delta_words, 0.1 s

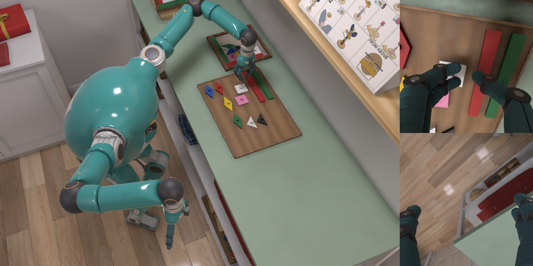R -92 1196 472, 0 100 0, 26 0 96, 126, tips 0 -75 146, 12 74 147, -12 74 147. L 192 1377 1277, 0 100 0, 89 0 45, 14, tips 0 16 145, 12 -15 146, -12 -15 147. Base. Camera 1443, -1 82 57, 100 1 0

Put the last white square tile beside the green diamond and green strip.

R right 0 L left 9 down 9 near 26 tipaway 0 close 1t500500500i500500500m500500500 B500500500
